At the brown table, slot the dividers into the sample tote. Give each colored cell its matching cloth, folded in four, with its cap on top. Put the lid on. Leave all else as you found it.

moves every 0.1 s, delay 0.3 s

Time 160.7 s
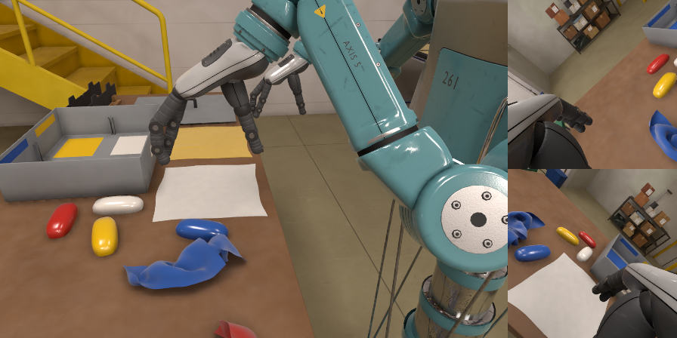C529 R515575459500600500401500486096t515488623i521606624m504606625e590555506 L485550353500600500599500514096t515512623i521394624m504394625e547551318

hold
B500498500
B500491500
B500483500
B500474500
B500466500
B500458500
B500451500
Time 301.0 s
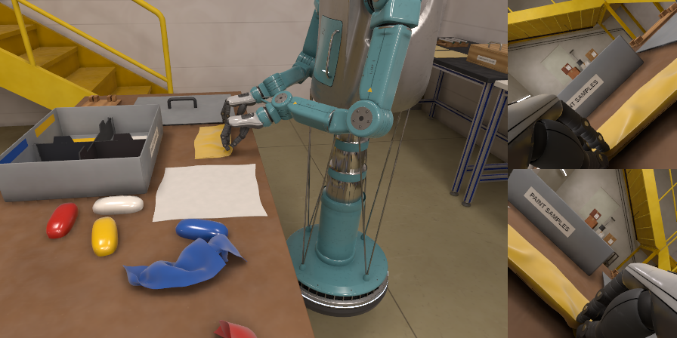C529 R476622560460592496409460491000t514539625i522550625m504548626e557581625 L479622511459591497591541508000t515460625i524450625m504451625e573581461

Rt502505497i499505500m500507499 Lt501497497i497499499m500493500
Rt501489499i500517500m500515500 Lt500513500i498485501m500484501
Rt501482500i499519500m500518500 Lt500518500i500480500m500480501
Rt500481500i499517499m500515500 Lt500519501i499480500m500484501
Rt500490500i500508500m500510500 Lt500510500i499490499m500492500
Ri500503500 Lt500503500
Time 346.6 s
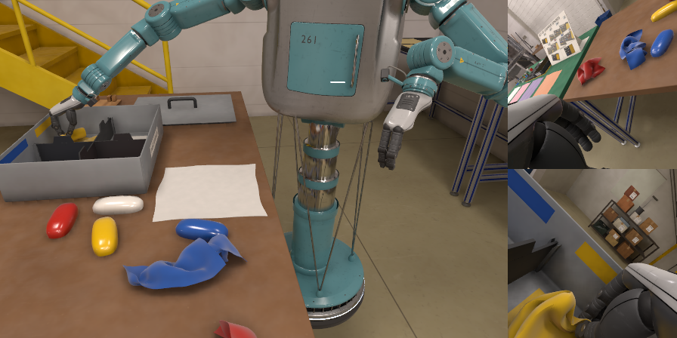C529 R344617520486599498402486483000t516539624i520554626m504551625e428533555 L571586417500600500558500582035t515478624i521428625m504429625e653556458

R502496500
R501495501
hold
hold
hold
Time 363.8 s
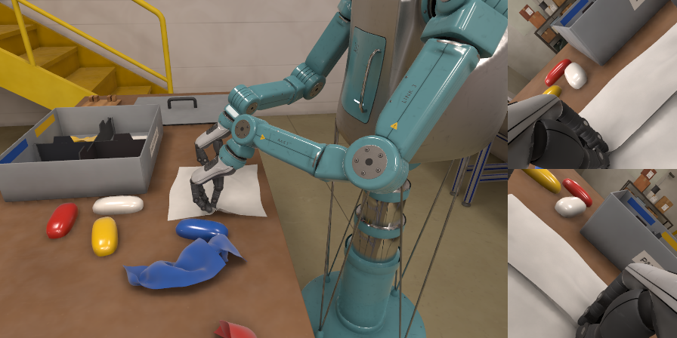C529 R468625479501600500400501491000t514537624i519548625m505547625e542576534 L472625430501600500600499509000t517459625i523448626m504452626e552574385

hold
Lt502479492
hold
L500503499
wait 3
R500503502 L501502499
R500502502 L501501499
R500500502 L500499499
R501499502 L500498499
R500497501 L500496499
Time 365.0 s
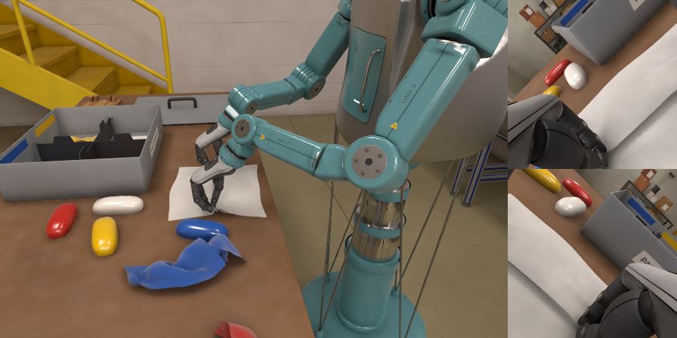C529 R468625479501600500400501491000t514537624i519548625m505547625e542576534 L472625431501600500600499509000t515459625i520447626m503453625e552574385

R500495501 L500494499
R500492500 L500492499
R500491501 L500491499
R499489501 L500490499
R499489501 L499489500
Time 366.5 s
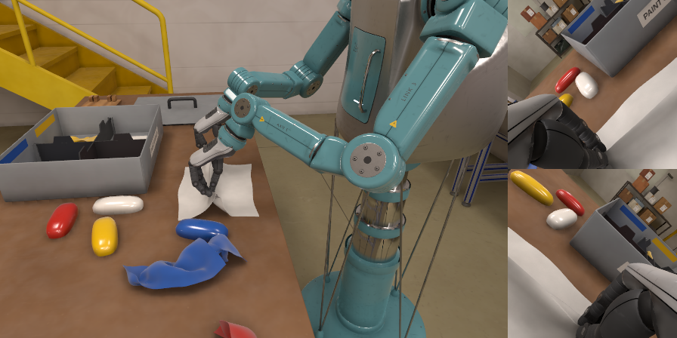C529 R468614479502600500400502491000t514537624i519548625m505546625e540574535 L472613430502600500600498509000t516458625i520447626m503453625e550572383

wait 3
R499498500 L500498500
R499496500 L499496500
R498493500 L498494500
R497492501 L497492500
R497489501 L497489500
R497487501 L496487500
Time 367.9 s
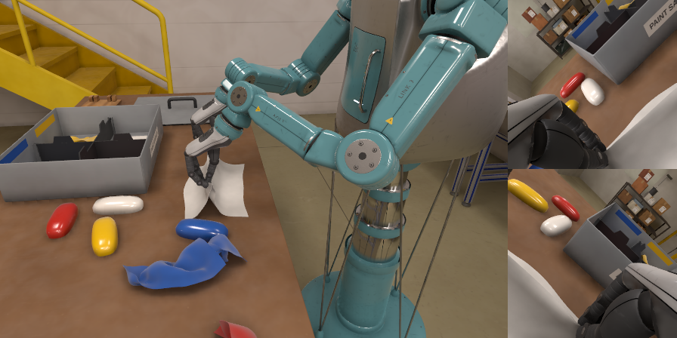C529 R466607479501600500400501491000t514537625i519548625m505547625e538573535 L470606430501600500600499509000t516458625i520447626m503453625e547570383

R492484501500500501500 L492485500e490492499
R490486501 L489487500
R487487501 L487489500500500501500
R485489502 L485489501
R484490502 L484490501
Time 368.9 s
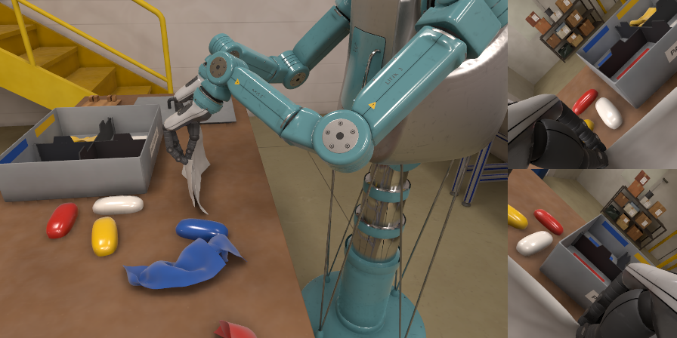C529 R455592480500600500400500491000t514537625i519548625m505547625e528566532 L459592432500600500600500509000t516458625i520447626m503453625e537563387

R491496501 L491495501
R493496500 L493497500
R495498500 L495497499500500500500
Re497496502
hold
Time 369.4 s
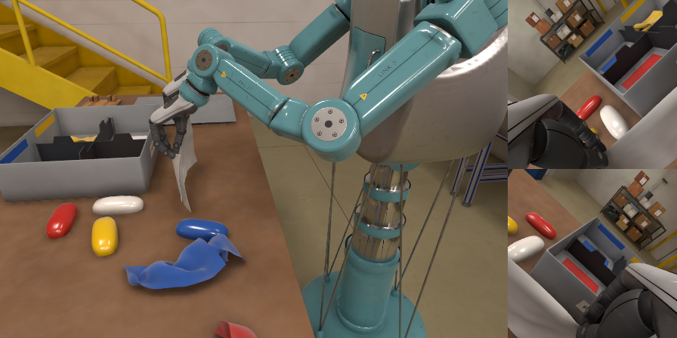C529 R448589481500600500400500491000t514537625i519548625m505547625e524562530 L452589432500600500600500509000t516458625i520447626m503453625e532559390

hold
L500501500
hold
hold
hold
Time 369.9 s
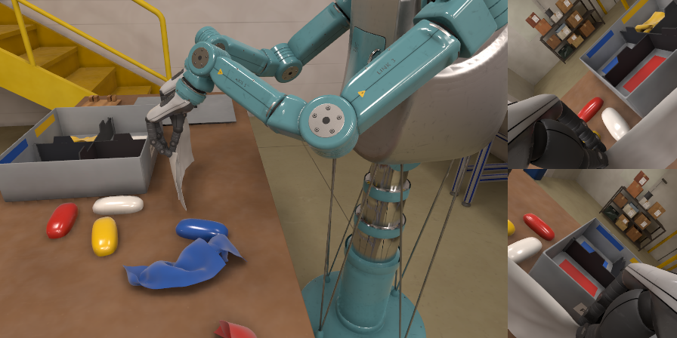C529 R447588481500600500400500491000t514537625i519548625m505547625e523561530 L451588432500600500600500509000t516458625i520447626m503453625e531558390

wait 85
R501500500 L501501500
R503501501 L503502500
R505503501 L505503500
R507504501500500501500 L507504501500500501500
R508506502 L508505501
R510507502500500501500 L510507501500500501500
R512507502500500502500 L512508501500500502500
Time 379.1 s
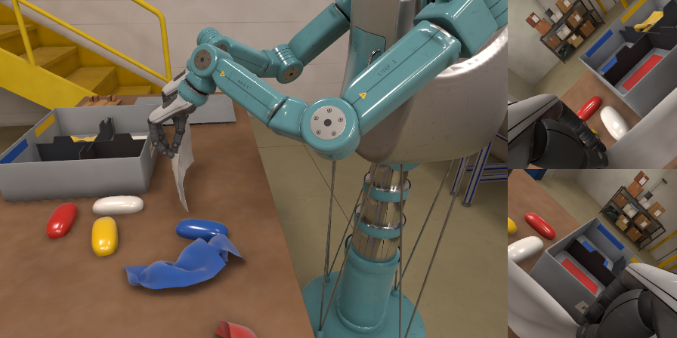C529 R448589481500600500400500491000t514537625i519548625m505546625e524562531 L452589432500600500600500509000t516458625i520447626m503453625e532559390

R513509502500501502500 L513509502
R514509502500500502500 L514510502499500502500
R514509502500500503500 L514510501499500503500
R514510502500500504500 L514509501500500504500
R514510502500500504500 L514509501500500504500
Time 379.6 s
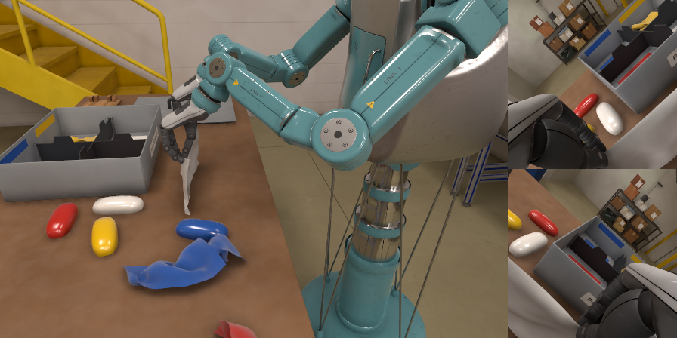C529 R454593482497600500400497492000t514537625i519548625m505546625e528566534 L458593433497600500600503509000t516458625i520447626m503453625e537563388

R514509502500500504500 L514510501499500504500
R514509502500500504500 L514510501499500504500
R514510502499500504500 L513510501500500505500
R513511502499500505500 L513511501500500505500e513506492
R513511501500500504500 L513511501499500504500e513506493
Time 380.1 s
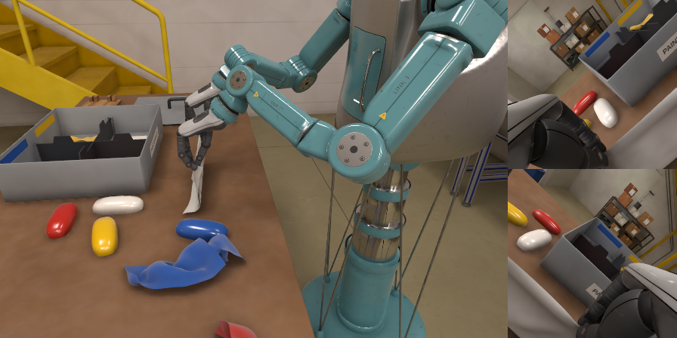C529 R461597482489599500401489491000t514537625i519548625m505546625e536571538 L465598434490599499599510509000t516458625i520447626m503453625e544569385

R513511501500500504500 L513511501499500504500e513506495
R513511502500500504500 L513511501499500503500e514507496
R513511502500500504500 L513511501500500504500
R513512502500500504500 L513511501500500504500
R513512501499500504500 L513512501499500504500
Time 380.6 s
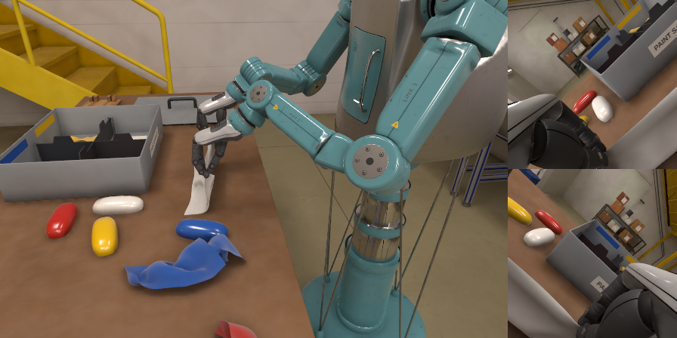C529 R468603483482598499402482491000t514537625i519548625m505546625e544575542 L472603434482598498598518509000t516458625i520447626m503453625e551572382

R513511501499500504500 L512511501499500504500
R513511502500500504500 L513511501500500504500
R513511501500500504500 L513511501500500504500
R513511501500500503500 L513511501499500504500
R512511502499500504500e513501507 L513511501499500504500
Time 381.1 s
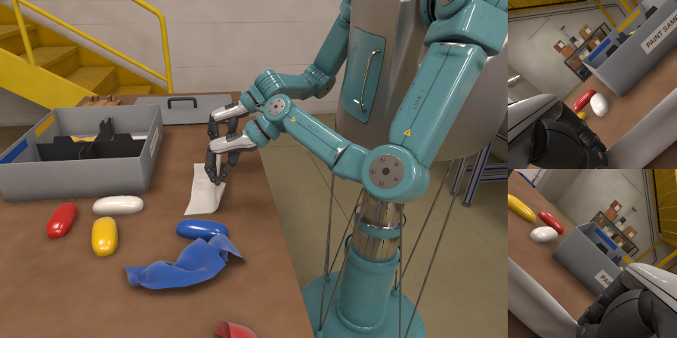C529 R474609484474597498404474492000t514537625i519548625m505546625e553578545 L478609435475597498596525509000t516458625i520447626m503453625e559576381

R512512502499500504500 L513512501500500503500
R513512502500500504500 L513512501500500503500
R513511501500500504500 L513511501499500504500
R513510502500500504500 L513511501499500504500
R513510502500500503500 L513510501500500504500
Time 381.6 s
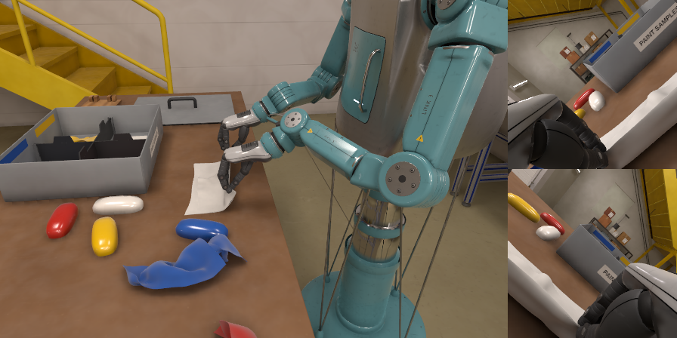C529 R481615484468595497406468492000t514537625i519548625m505546625e561580548 L485615435468595498594532509000t516458625i520447626m503453625e567578380

R512510502500500503500 L512509501500500503500
R511509501500500503500 L511508501500500503500
R509507501 L509507501e506500498
R507505501500500502500 L507506500500500502500
R505504501 L505504500
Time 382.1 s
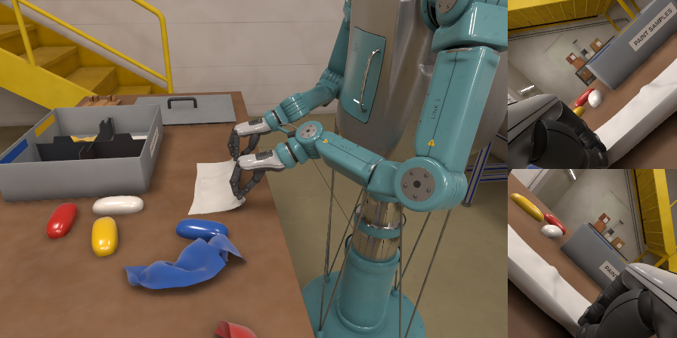C529 R487620485462592497408462492000t514537625i519548625m505546625e569581549 L491620436462592497592538508000t516458625i520447626m503453625e574580379

R504504501 L504503500499500501500
R502502501
hold
hold
Rt503517494i501491496m500497498 Lt501483493i500512495m501503498
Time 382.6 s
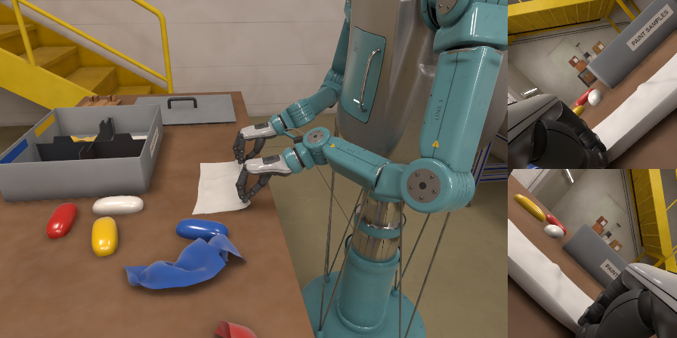C529 R490622485460592497409460492000t514537625i519548625m505546625e573581549 L494622436459591497591541508000t516458625i520447626m503453625e577580379

Rt502505497i502504500m499509500 L500500500t500497497i501500498m500492500
Rt501491500i501517502m499518501 Lt499513499i501487499m500482500
Rt500485500i500520501m500523501 Lt499520500i500483501m500478502
Rt500484501i500519500 Lt499520500i500483500m501485500
Rt500491500i500510499 Lt500511500i500492500m501490500
Rt500497500 Lt500503500m501496499
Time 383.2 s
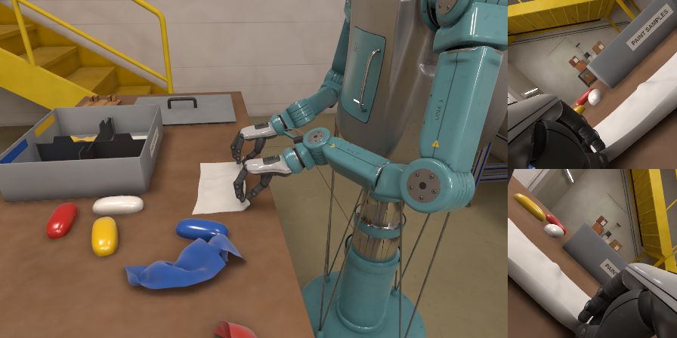C529 R490622485460592497409460492009t515534624i521558626m504559625e573581550 L494622436460591496591541508007t515463624i521440625m503442625e577580379

hold
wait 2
R501500500 L501500500
R502500500 L502500500
R504500501 L504500500
R505499501 L505500501
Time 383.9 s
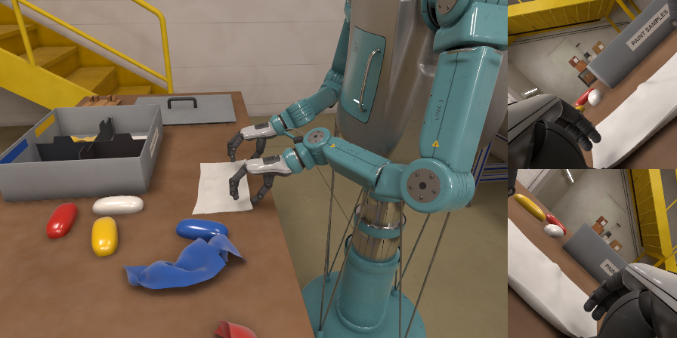C529 R490622485460592497409460492034t515522624i521572625m504571626e573581550 L494622436459591496591541508034t515478624i521428626m504429625e577580379

R507498501 L506499501
R508497501 L508497501
R507498501 L507497501
L504499501
R501500500 L501500500
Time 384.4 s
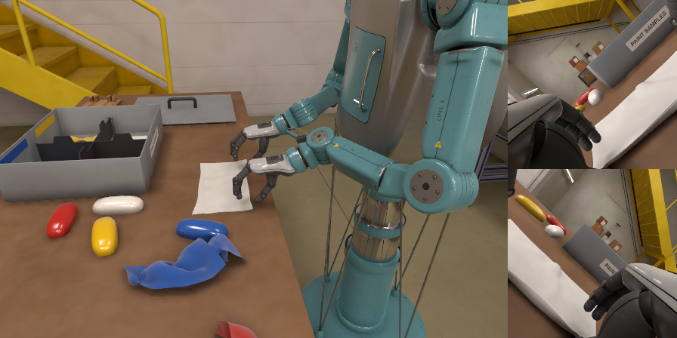C529 R493622486460592497409460492034t515522624i521572625m504571626e574581550 L497622437460591496591541508034t515478624i521428626m504429625e578580379

hold
hold
R502494500499500499500t500495500i500505500m500505500 L500498500
R504487500499500498500t500491500i500509500m500509500 L501495500500500499500
R505480501500500497500e495498506 L502492500500500498500
R506476500501499496500i500504500 L503489500500500498500
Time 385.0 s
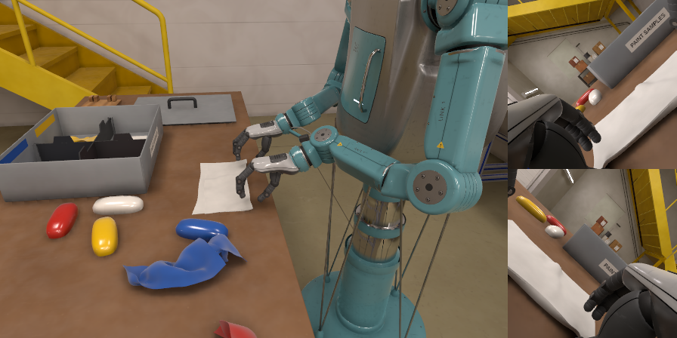C529 R494621486460592497409460492034t515522624i521572625m504571626e576581551 L498621437459591496591541508034t515478624i521428626m504429625e580580378

R503477497501495494500 L503487501501500498500
R499481494502491493500 L504485500501500497500
R496486492503488494500 L504484499500500497500
R493491490503486494500 L503484497500501497500e495497495
R492493489503485494500 L502485495500501497500e494496492
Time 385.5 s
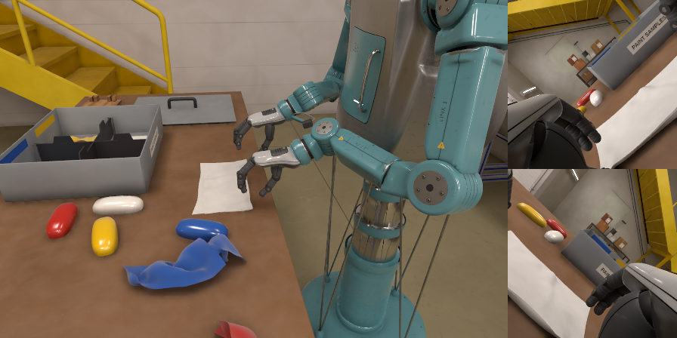C529 R497611485466594496407466489052t515513624i521580625m504580626e573579554 L499617437462592497592538508034t515478624i521428626m504429625e580580378

R492494489503485493500 L500487493500501496500
R492494489503485493500 L499488490500501496500
R492494488503485494500 L499489488500502496500
R492493488503486494500 L498490486500503496500
R492493489503486493500 L497490486500503496500
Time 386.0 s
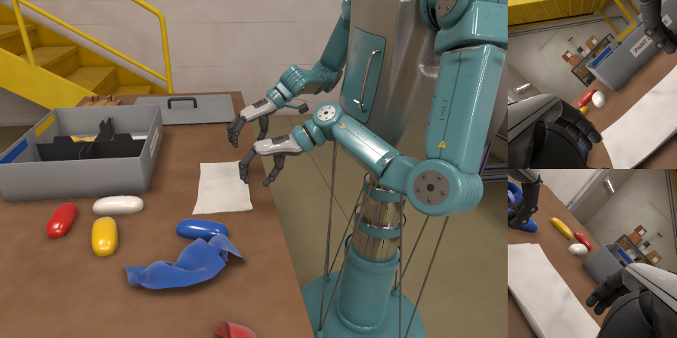C529 R494606480478597495409478465052t515513624i521580625m504580626e560576556 L501609435468595498594533507034t515478624i521428626m504429625e578579375

R491494489503485493500 L497490486500502496500
R492494489503485494500 L498490486500502496500
R492494488503485494500 L498490485500502496500
R493495489502485494500 L497490485500502496500
R493498490502485496500 L497490485500502496500
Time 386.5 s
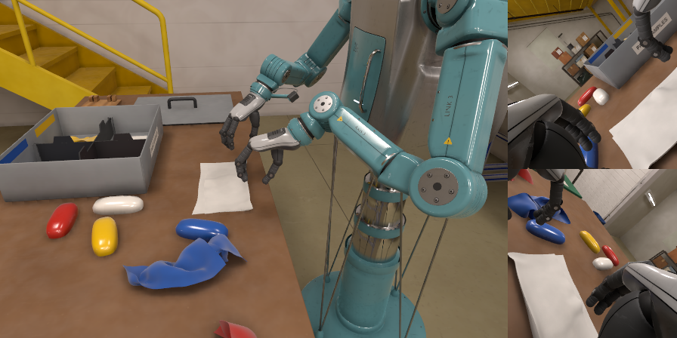C529 R490603474491600497420491441052t515513624i521580625m504580626e545571555 L500604428474597499597526503034t515478624i521428626m504429625e575575368

R493502492501485498500 L497490485500503496500
R494505492500485499500 L498490485500503496500
R495507493500484499500 L497490485500502496500e493485485
R495508493500484500500 L497491486500502496500
R494508493500484500500 L497490486500502496500
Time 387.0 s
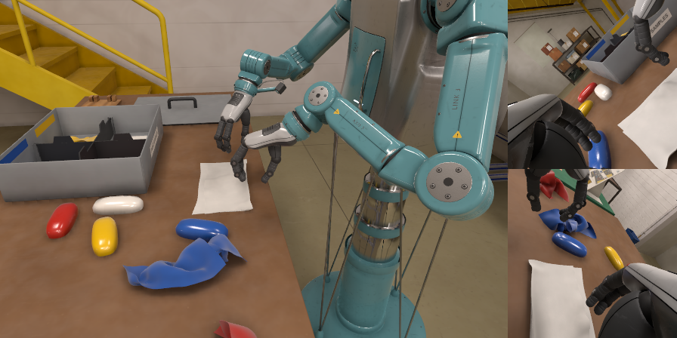C529 R486602469499600500439499421052t515513624i521580625m504580626e534565552 L499598420481598500598519499034t515478624i521428626m504429625e573569360

R495508493500484500500 L498490485500503495500
R495507493500484500500 L498490485500503496500
R495507493500484500500 L498491485500502496500
R495508493500484500500 L497491485500502496500
R495508493500483500500 L497490485500502496500
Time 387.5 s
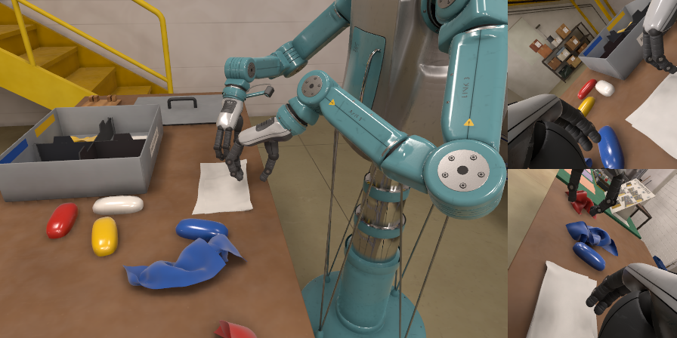C529 R484606465500600500464500407052t515513624i521580625m504580626e529561549 L498593413489599500599511494034t515478624i521428626m504429625e570562353

R495507494501484501500 L497490486500502496500
R496506494501486500500 L497492487500502496500
R496506495500488500500 L498494489500502497500
R497505496500491500500 L499495492500501498500
R498503497500494500500 L499496495500501498500
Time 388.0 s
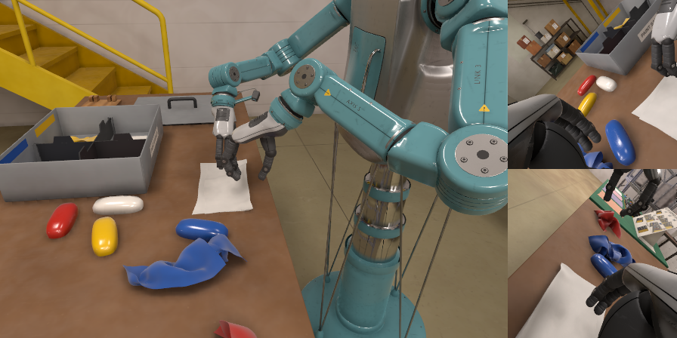C529 R481610462500600500493500400052t515513624i521580625m504580626e524559542 L497588405496600500599504490034t515478624i521428626m504429625e569555347

L500498497
hold
L500500500
hold
hold
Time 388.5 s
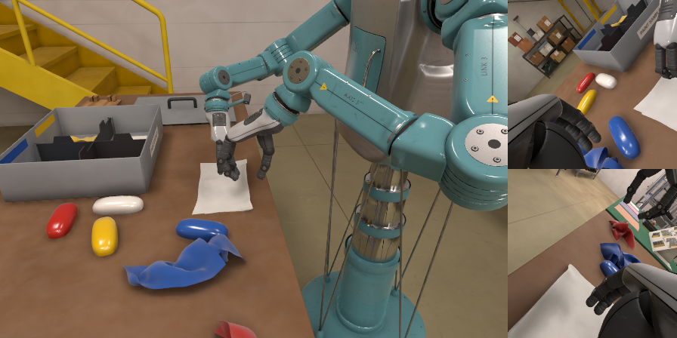C529 R480612460500600500508500400052t515513624i521580625m504580626e521558537 L496586401500600500599500488034t515478624i521428626m504429625e569551344

R500504500
R500509501
R500515501
R499518501
R499520501501500500500
R500520501
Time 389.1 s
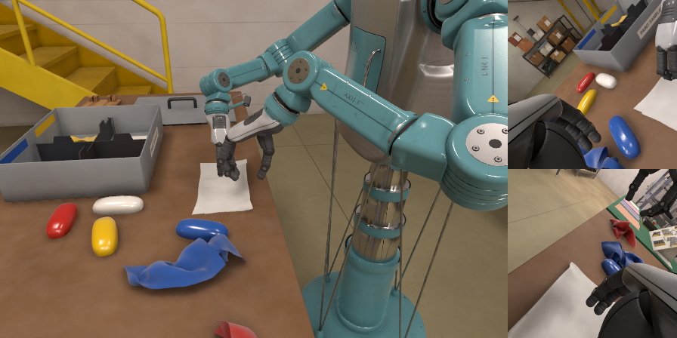C529 R480614460500600501507501400052t515513624i521580625m504580626e522558536 L496586401500600500599500488034t515478624i521428626m504429625e569551344

R500517500
R500512501
hold
R500502500
hold
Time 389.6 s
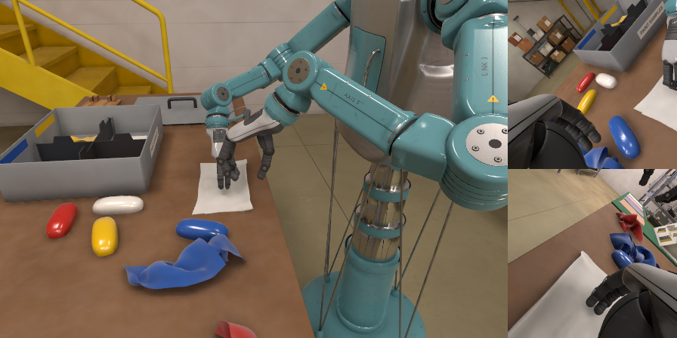C529 R479624461500600501508501400052t515513624i521580625m504580626e523561533 L496586401500600500599500488034t515478624i521428626m504429625e569551344

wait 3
R500501500
R500502500
R500503500
R500504500
R500504501
R500504501m499502500
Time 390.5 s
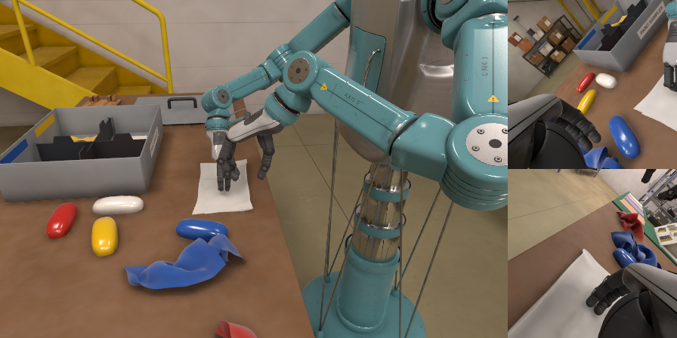C529 R479625461500600501508501400052t515513624i521580625m504580625e523561533 L496586401500600500599500488034t515478624i521428626m504429625e569551344

hold
R500503501
Ri500501500
Rm500502501
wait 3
Rt500505500i500495500m500496500
hold
R500504501t500505500m500496500
Rt500505500i500495500m500496500
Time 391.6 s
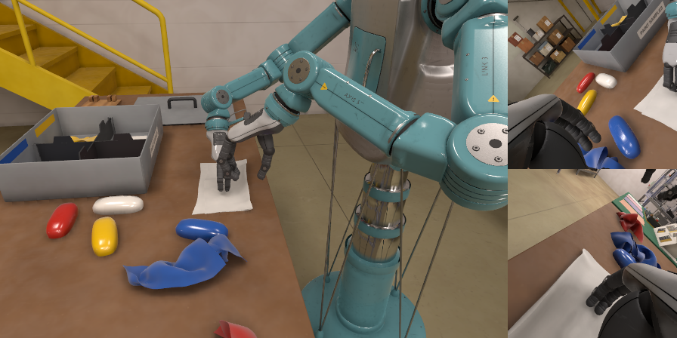C529 R479625460500600501508501400052t515513624i521580625m504580625e524561532 L496586401500600500599500488034t515478624i521428626m504429625e569551344

Rm500496500
Rt500504500i500495500m500496500
Rt500505500i500495500m500496500
R501503501m500496500
Rt500505500i500496500m500496500
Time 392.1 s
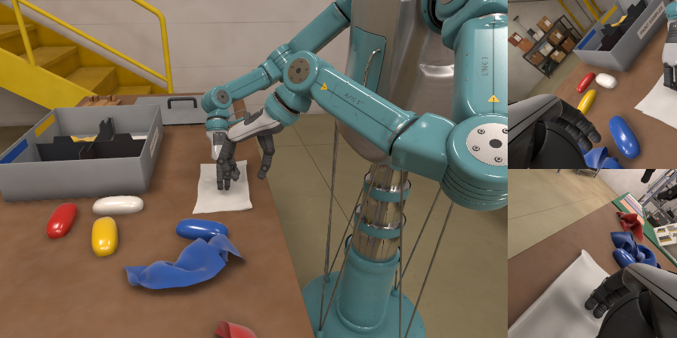C529 R479625460500600501508501400040t515519625i521574625m504574625e524561532 L496586401500600500599500488034t515478624i521428626m504429625e569551344

Rt500505499i500496500m500496500
Rt500505499i500495500m500496500
R500504502t500505500i500495500m500496500
Ri500495500m500496500
Rt500503500i500495500m500496500
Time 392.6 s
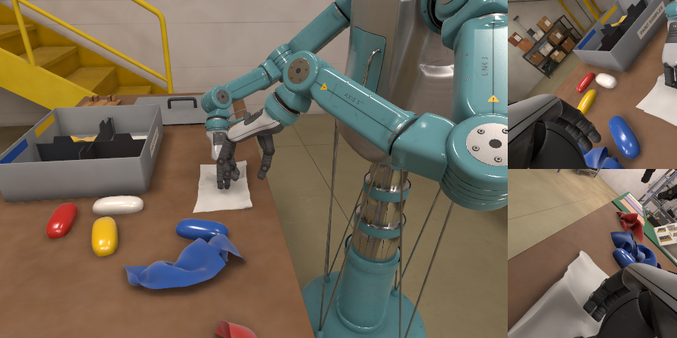C529 R479625460500600501508501400029t515524624i521569625m504568625e523561532 L496586401500600500599500488034t515478624i521428626m504429625e569551344

Rt500505500i500495500m500496500
R501503501i500495500m500496500
Rt500505500i500495500m500496500
Rt500505500i500495500m500496500
R500504502t500505500i500494500m500496500
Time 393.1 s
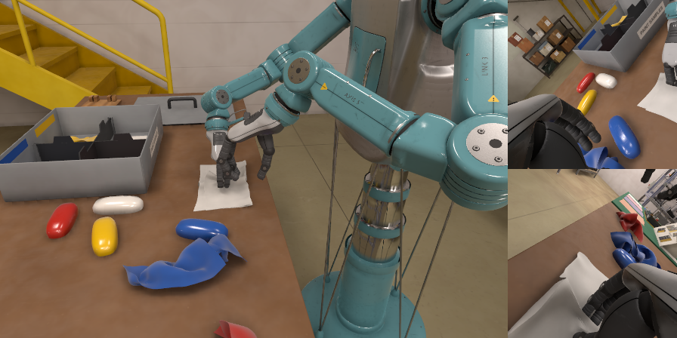C529 R479625460500600501508501400018t515529624i521563625m504561625e524561532 L496586401500600500599500488034t515478624i521428626m504429625e569551344

Rt500506500i500494500m500496501
Rt500506499i500493499m500495500
Rt500506500i500493499m500495500
R501504502t500506500i500493499m500494500
Ri500498500m500494500
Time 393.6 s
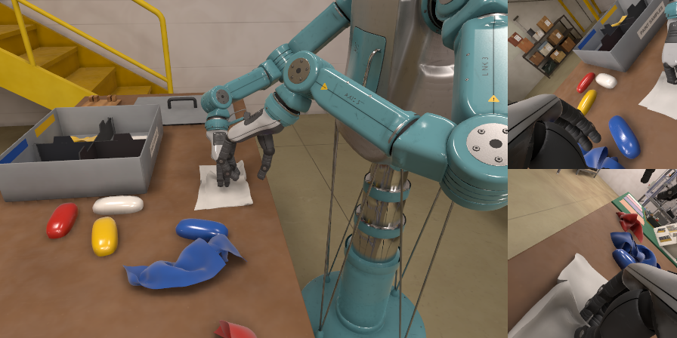C529 R479625460500600501508501400005t515535625i521556626m504555626e523561532 L496586401500600500599500488034t515478624i521428626m504429625e569551344

Rt500504499i500498499m500496499
Rt501513496i499491497m500496498
Rt502520493i499487495m501494496
R500504503t502525491i498485494m501492496
R500502503t502525491
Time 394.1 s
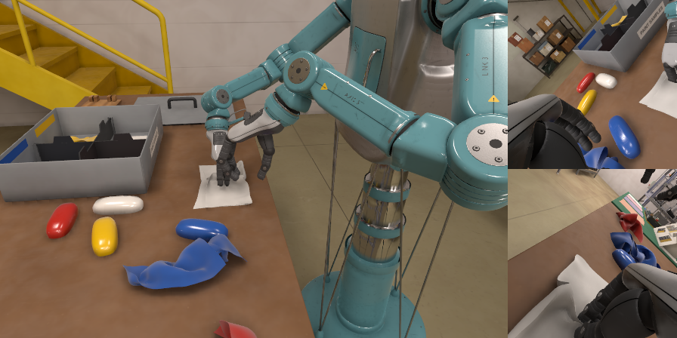C529 R479625460500600501508501400001t515536626i521552626m504551626e523561532 L496586401500600500599500488034t515478624i521428626m504429625e569551344

R500501502
R500500501
R500498501
R500495501
R500492500
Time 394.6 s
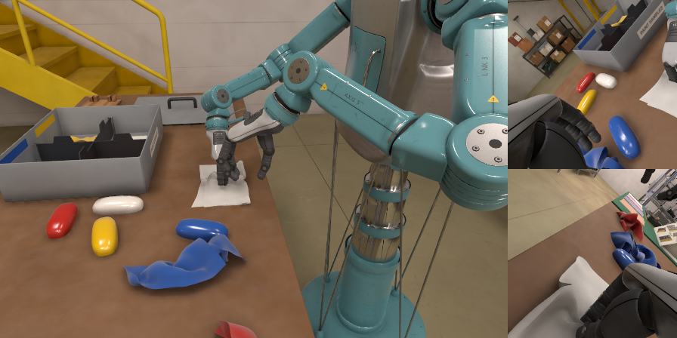C529 R479625460500600501507501400000t514537626i517551626m504552626e523561533 L496586401500600500599500488034t515478624i521428626m504429625e569551344

R500491500
R500490500
R500489500
R500488500
R500488500
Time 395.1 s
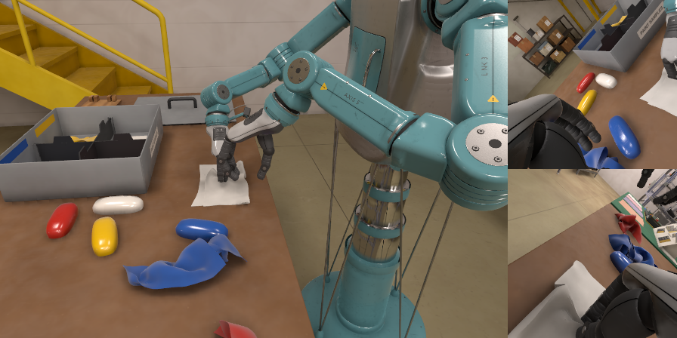C529 R479621461500600501508501400000t514537626i517551626m504552627e523561534 L496586401500600500599500488034t515478624i521428626m504429625e569551344

R500489500
R500491500
R500492500
R500494500
hold
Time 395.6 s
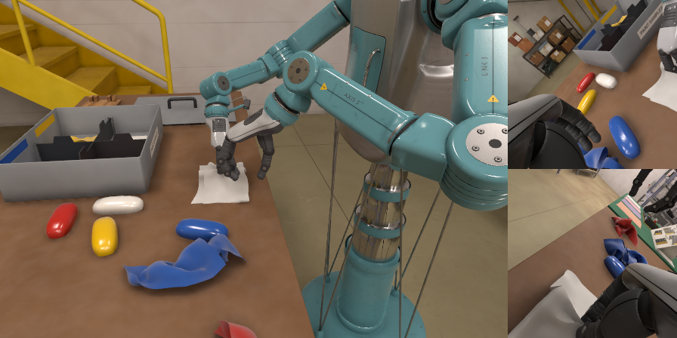C529 R479616461500600501508501400000t514537626i517551626m504552627e522559536 L496586401500600500599500488034t515478624i521428626m504429625e569551344

hold
hold
R500497500
R500494500
R500491500
R500488500
